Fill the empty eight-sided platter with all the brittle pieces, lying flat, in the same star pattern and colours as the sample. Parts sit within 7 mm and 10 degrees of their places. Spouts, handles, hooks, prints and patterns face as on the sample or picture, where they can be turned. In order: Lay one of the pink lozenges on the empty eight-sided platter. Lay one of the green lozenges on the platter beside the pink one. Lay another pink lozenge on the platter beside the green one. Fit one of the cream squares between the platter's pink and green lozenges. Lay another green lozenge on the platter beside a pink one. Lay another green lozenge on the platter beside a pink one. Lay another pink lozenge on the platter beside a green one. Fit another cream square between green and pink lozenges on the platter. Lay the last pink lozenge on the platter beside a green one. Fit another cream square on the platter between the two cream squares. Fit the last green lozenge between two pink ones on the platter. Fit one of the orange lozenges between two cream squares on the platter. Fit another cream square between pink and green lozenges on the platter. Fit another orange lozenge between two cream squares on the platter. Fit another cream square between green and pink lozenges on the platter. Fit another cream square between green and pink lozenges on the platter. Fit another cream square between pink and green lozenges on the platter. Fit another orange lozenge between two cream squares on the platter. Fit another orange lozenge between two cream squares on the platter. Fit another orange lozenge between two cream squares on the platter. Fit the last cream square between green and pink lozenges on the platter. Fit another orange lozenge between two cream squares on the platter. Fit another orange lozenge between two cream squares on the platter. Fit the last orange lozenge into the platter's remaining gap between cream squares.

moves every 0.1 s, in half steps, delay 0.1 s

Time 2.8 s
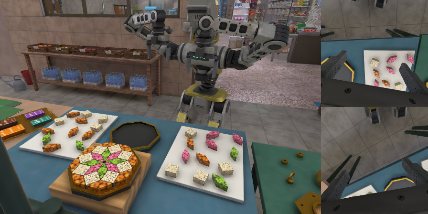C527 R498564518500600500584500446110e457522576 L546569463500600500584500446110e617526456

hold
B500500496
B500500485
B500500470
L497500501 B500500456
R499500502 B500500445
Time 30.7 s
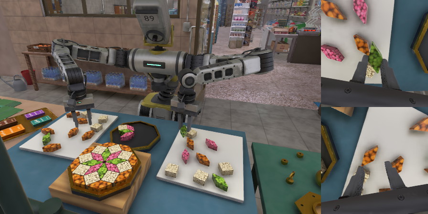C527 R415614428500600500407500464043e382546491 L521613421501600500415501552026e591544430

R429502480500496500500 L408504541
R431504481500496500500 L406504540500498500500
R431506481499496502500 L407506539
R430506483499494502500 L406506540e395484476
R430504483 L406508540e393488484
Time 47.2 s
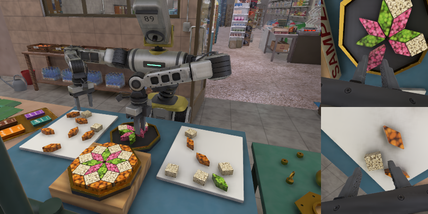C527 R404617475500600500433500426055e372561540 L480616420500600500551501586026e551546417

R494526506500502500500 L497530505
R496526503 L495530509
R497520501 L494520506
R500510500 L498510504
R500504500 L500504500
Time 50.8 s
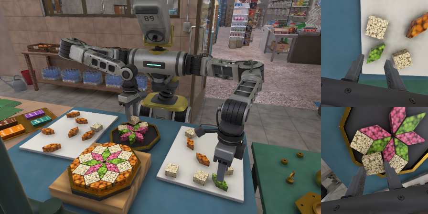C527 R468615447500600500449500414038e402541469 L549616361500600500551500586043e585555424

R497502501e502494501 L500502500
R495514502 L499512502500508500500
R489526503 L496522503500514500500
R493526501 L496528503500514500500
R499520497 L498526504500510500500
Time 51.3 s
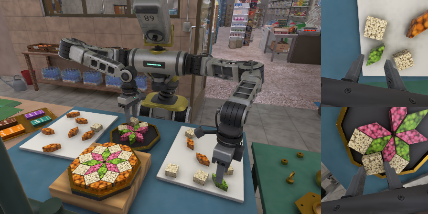C527 R467619448500600500449500414038e401543469 L549620362500600500556500583043e585556424

R499514497 L499518502
R500508500 L500512500
hold
hold
R500500500500500500505 L500500500500500500480
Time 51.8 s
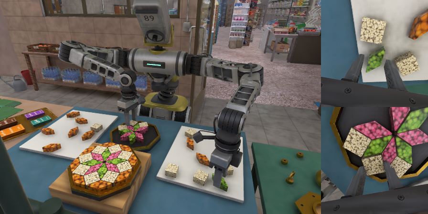C527 R467622447500600500449500414038e402544468 L549623362500600500559500581043e585558424

hold
hold
hold
R500496500 L500496500
R498484499 L500478500
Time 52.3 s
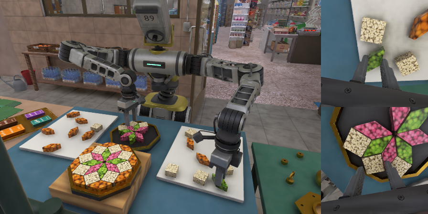C527 R467622447500600500449500414043e402544468 L549623362500600500559500581026e585558424

R495470502500498500500 L499462502
R475470509500494500500 L491460509500492500500
R454478514500488500500 L480466521500484500500
R435486520500486500500 L461478538501480498500
R423492525500484500500 L447488553501478498500e507482508
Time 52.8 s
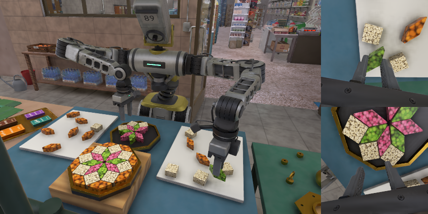C527 R460615450500600500455500411043e396542474 L545615365500600499552501585026e586554425

R419494525500484500500e441504573 L437494564500476500500e503482506
R419494525500484500500e444504579 L432494568501474503500
R421494526500484500500 L429494569502474501500
R421496526501484503500 L428494571502474501500
R419498525501484503500 L428494571500476500500
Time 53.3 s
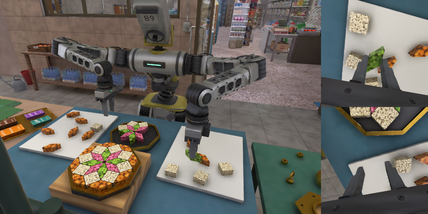C527 R438614457501600500469500405043e380544495 L528613383500600500531500595026e586550426

R419498525500484500500 L431496570500476500500
R419500525500484500500 L429500569502474501500
R419502525502484501500 L429502569502474501500e460484486
R420504523501484503500 L428504571500474500500e456482485
R419506525499484502500 L431504570500474500500e447482485
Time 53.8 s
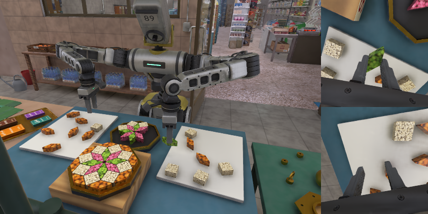C527 R413614465500600500485500401043e371554523 L506613405500600500505500600026e575546422

R421506526500484500500 L429506569500474500500
R421506526500484500500 L429506569500474500500
R422506524502482501500 L433508566502476501500
R430506521502484501500 L439508563502476501500
R446506516499486502500 L452508547499480502500
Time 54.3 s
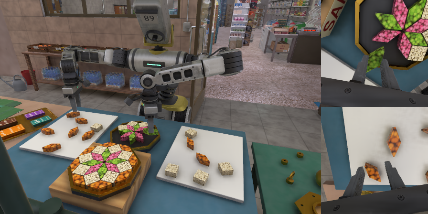C527 R393615471500600500500500400043e372561539 L490614422501600500484500599026e561543419

R462506512499490502500 L467506532499484502500
R481504506 L484504517
hold
hold
hold
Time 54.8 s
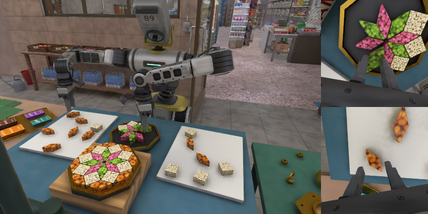C527 R386616473500600500505500400043e373564544 L484616428500600500475500597026e553543418

R503510499 L498512499
R503522499 L498524499500498500500
R503528499 L493526501
R502526501 L490522502
R500518500 L493516501
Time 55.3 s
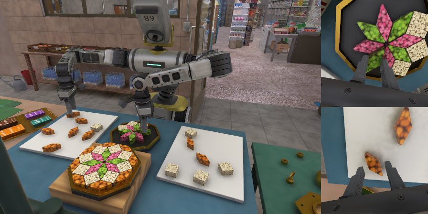C527 R387621473500600500505500400043e373564544 L482620429500600500474500597026e551545418

R500512500 L497508501
L500502500
hold
R500500500500500500480 L500500500500500500510
L500500500500500500506
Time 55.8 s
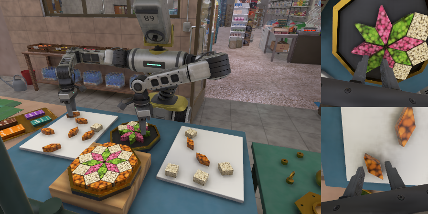C527 R387623473500600500505500400043e373564544 L482622429500600500474500597026e550546417

hold
hold
R500496500 L500498500
R500478500 L501484498500502500500
R503462499 L505470496500504500523
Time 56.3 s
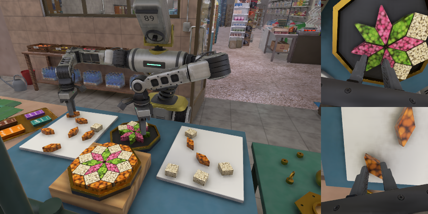C527 R387622473500600500505500400026e373564544 L482621429500600500474500597032e550546417

R514460499500504500500 L518470480500510500500
R531468494500510500500 L535478460500516500500e540490506
R558480485500516500500 L549486442500520500500
R583488481500518500500 L558490434500522500500
R597492479500518500500e496460432 L562494431501522498500
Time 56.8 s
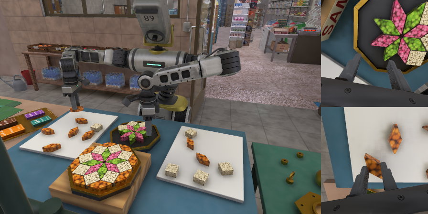C527 R396614471500600500496500400026e372562540 L490615419500600500488500599055e559543419

R605492477501518498500 L562494431500522500500
R607492478501518498500 L562496431500522500500
R610496477501518498500 L560496430500524500500
R608498476498520499500 L562498431498524499500
R608500476498520499500 L562500431498522499500e531506510
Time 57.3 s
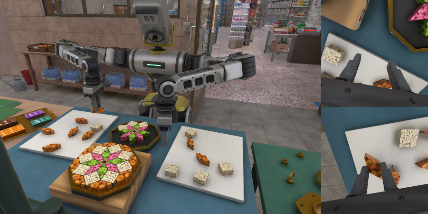C527 R425612464499600501479500402026e373550516 L507614399500600500509500600055e574547421

R610502477499518497500 L562502431500522500500e523506508
R609504474499518497500 L560504430500522500500e518510505
R609506474501518498500 L560508430498522499500e512514502
R609506474500520500500 L560506430498524499500e508510502
R605508477498520499500 L560508434500524500500
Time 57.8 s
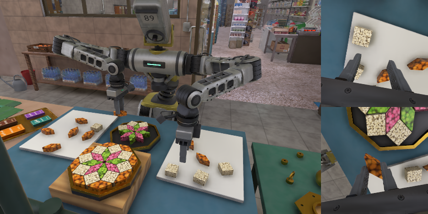C527 R455613458499600501462500407026e388540484 L524615380500600500530500595055e581550423

R596508477499518497500 L555506439500522500500
R574508480499514497500 L542506452498518499500
R551506489498510499500e548496469 L526506468498514499500
R525504495498506499500e525494486 L513502484
hold
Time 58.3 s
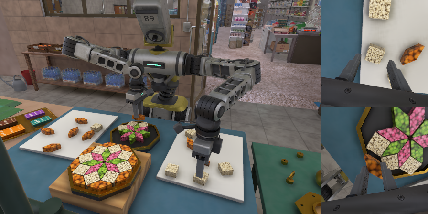C527 R476615453500600500450500413026e408539466 L535616366500600500545500589055e580553422

hold
hold
R501512498 L497512501500510500500
R500526496500502500500 L496524503500518500500
R498526495 L496530503500516500500
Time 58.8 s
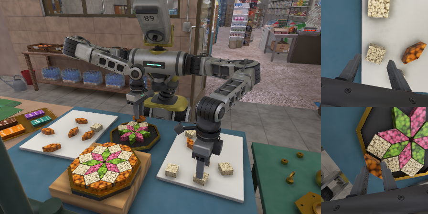C527 R476617453500600500450500414026e408539466 L535618366500600500550500587055e580554422

R497520496500500500500 L496526503500512500500
R498514499 L498518504
R500508500 L500510500
L500506500
L500502500
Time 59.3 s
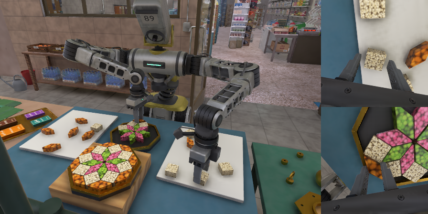C527 R476622452500600500449500414026e409542464 L535623367500600500556500583055e580556422

R500500500
R500500500500500500510 L500500500500500500480
R500500500500500500505
hold
hold
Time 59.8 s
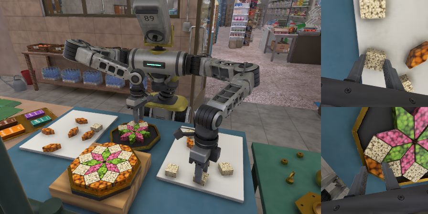C527 R476622452500600500449500414031e409542464 L535623367500600500556500583038e580556422

R500498500 L500496500
R498484499 L500480500
R494470499500496500512 L499462502
R472470501500488500500 L491458509500508500500
R448478504500480500500 L480466521500516500500
R425486505500476500500 L463478539500520500500
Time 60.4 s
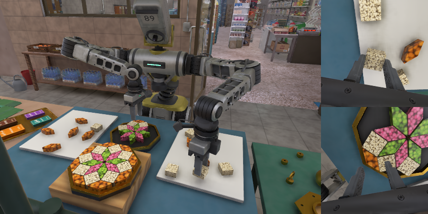C527 R471616452500600500455500411043e406540467 L533616368500600500559500580038e580554422

R413492506500474500500 L451488558500524500500
R409494506500474500500e428506571 L441492568500526500500
R406494506502474501500 L436492573500526500500
R408496507502474501500 L434494573500526500500e484484496
R409498506499474502500 L434498573502526501500e479486493
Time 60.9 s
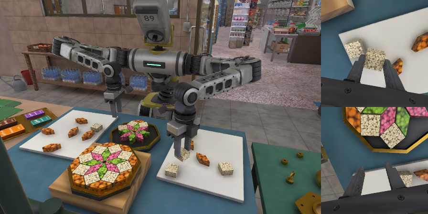C527 R447614454500600500478500403043e387542485 L519613386500600499576500564038e581551423

R409502506499474502500 L434500576502526501500e473492490
R407504505500474500500 L434502576500524500500e465492488
R407504505500474500500 L434504573500524500500e459492487
R409506506501474503500 L434504573502526501500e453494486
R413506506501474503500 L439506572502526501500e450496487
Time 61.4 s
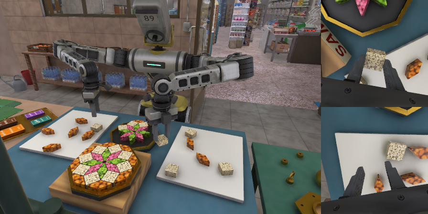C527 R421615456501600500502500400043e374549508 L500614406500600499590500544038e572548420

R418506504500474500500 L443508565500524500500e449496489
R436506505500478500500 L455508551500520500500
R456506502499484502500 L470506536500516500500
R479504500 L486502518502510501500
hold
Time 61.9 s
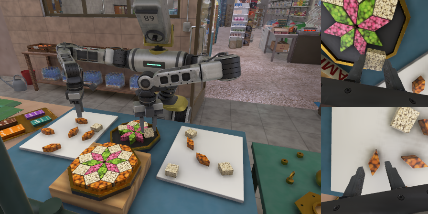C527 R404616457500600499521499402043e371554521 L488615421500600499597500526038e560547418

R500500500502498501500
hold
R500500500500500500500
R500502500 L500504500
R500512500 L497516501
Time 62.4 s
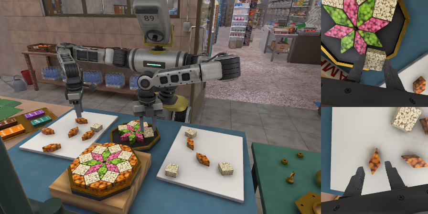C527 R404616457500600500522500402043e371554521 L488615421500600500597500525038e560547418

R500522500 L495526502500498500500
R498526499 L495526502
R498526499 L496520503
R500520500 L499514502
R500510500 L499508502
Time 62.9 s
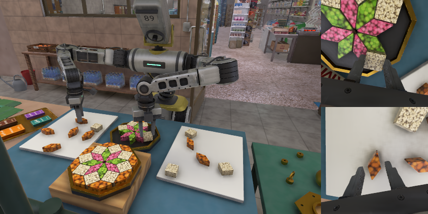C527 R404623457500600500522500402043e371556521 L487621421500600500597500526038e558550417

hold
L500500500
R500500500500500500480 L501500498500500500505
hold
L500500500
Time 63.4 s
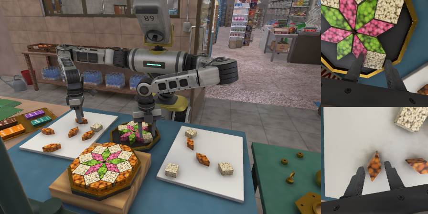C527 R404623457500600500522500402028e371556520 L487622421500600500597500526043e558551417

hold
R500496500 L500498500
R500480500 L502484501
R503462499500498500500 L506468501500498500512
R512460499500490500500 L522470505500490500500
R527470496500480500500 L541480508500484500500
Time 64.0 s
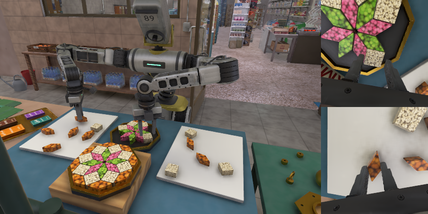C527 R404618457500600500523500403026e371554521 L488618422500600500596500528055e561549418

R549482492500472500500e507480465 L557488512500482500500
R569490489500468500500e511474449 L568492513500480500500
R582494487500466500500e515476438 L572494514500478500500
R591494487501466498500e522476428 L572496514501478498500
R593496486501466498500 L572500514501480498500e567500531
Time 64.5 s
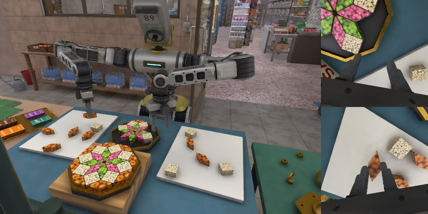C527 R419614455499600500547500412026e374550510 L504615424499600500590501544055e575548421

R592498485500466500500 L574502514500480500500
R591502487500466500500 L572502514500480500500
R591504487498466499500 L571504515501480498500
R586506487499466497500 L568504513501480498500
R580506486501468498500e555492432 L564504512500480500500
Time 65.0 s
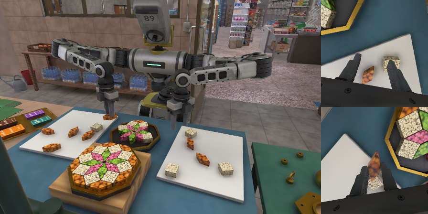C527 R444614451499600500573501432026e384545488 L524615428500600500580500560055e595550432

R562506490500474500500 L549506510500484500500
R542506493498480499500 L535506507501488498500
R520504497499488497500 L516502504
L504500500500498500500
R500500500500500500500
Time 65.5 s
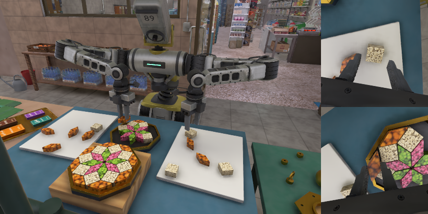C527 R459616448500600500586500450026e394544475 L536616430500600500571500570055e607555442

hold
R500502500 L500502500
R499514497 L497512501500496500500
R500526496 L497522501500492500500
R502526496 L497528501500492500500
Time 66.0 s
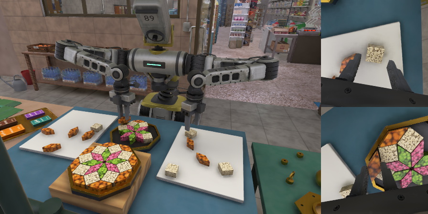C527 R459617448500600500586500450026e394545475 L535617430500600500570500571055e607555442

R501520498 L499526502500494500500
R503512499 L500518500
R500508500 L500510500
R500504500
L500502500
